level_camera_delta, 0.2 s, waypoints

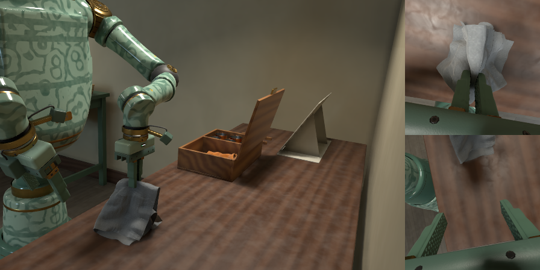R -292 318 643, 18 90 40, 89 2 -45, 78. L -155 386 853, 0 100 -2, -45 -2 -89, 9. Base. Camera 516, 2 28 96, 100 -7 0

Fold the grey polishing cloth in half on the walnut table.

L500473500500500500496 B500500500
